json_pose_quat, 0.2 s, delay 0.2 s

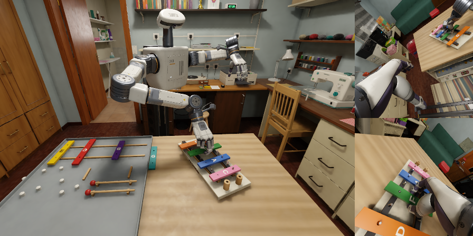R 583 -247 59, 0 1 -100, 93 -36 0, 26, tips 15 26 124, 24 67 126, 6 67 125, -10 43 56, -22 41 51. L 450 201 309, 0 0 -100, -88 48 0, 96, tips 15 12 123, 21 -106 124, 4 -106 125, -13 -107 122, -28 -104 102. Base. Camera 935 -762 533, -65 62 -45, 69 72 -1
{"right": {"position": [0.583, -0.247, 0.059], "rotation": [0.003, -0.823, -0.567, -0.005], "gripper": 0.026, "thumb": [0.015, 0.026, 0.124], "index": [0.024, 0.067, 0.126], "middle": [0.006, 0.067, 0.125], "ring": [-0.010, 0.043, 0.056], "little": [-0.022, 0.041, 0.051]}, "left": {"position": [0.450, 0.201, 0.309], "rotation": [0.001, -0.511, 0.859, 0.000], "gripper": 0.096, "thumb": [0.015, 0.012, 0.123], "index": [0.021, -0.106, 0.124], "middle": [0.004, -0.106, 0.125], "ring": [-0.013, -0.107, 0.122], "little": [-0.028, -0.104, 0.102]}, "base": [0.000, 0.000, 0.000]}

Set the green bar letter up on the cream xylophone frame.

{"right": {"position": [0.583, -0.247, 0.051], "gripper": 0.011, "thumb": [0.016, 0.038, 0.121], "index": [0.023, 0.061, 0.124], "middle": [0.006, 0.063, 0.124], "little": [-0.021, 0.041, 0.052]}}
